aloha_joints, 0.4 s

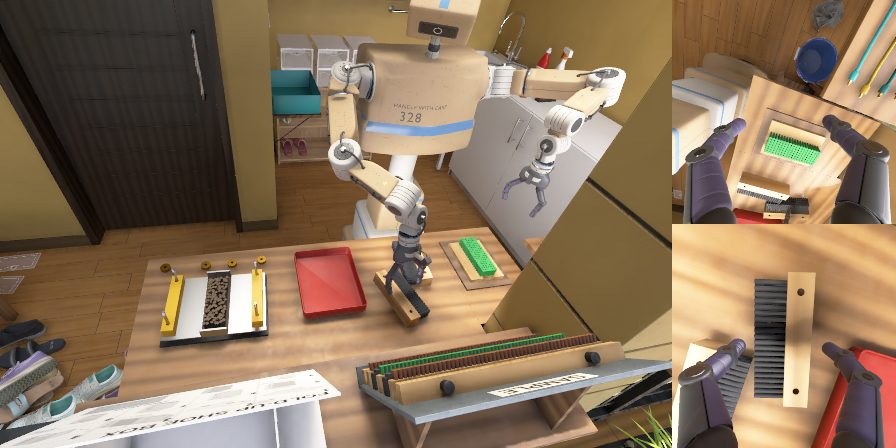R joints 65 13 -68 59 -71 -38 -166, 523 -163 869, 29 3 -96, 27 -96 5, 91, tips 0 -54 146, 0 54 147. L joints 112 44 -118 121 -72 6 7, 336 299 987, 0 0 -100, 92 39 0, 90, tips 0 54 146, 0 -53 146. Torso joints 570. Base. Camera 1092 -562 1689, -71 21 -68, 20 98 8
[1.950, 0.769, -2.061, 2.105, -1.249, 0.112, 0.124, 0.72, 0.000, 0.054, 0.146, 0.000, -0.053, 0.146, 1.135, 0.230, -1.185, 1.024, -1.245, -0.657, -2.890, 0.72, 0.000, -0.054, 0.146, 0.000, 0.054, 0.147, 0.570, 0.000, 0.000, 0.000]

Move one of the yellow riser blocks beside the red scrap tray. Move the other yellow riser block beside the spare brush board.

[1.924, 0.734, -2.051, 2.064, -1.235, 0.106, 0.194, 0.50, 0.000, 0.041, 0.146, 0.000, -0.037, 0.146, 1.127, 0.138, -1.080, 0.897, -1.314, -0.778, -2.738, 0.50, 0.000, -0.041, 0.146, 0.000, 0.038, 0.147, 0.569, 0.000, 0.000, 0.000]
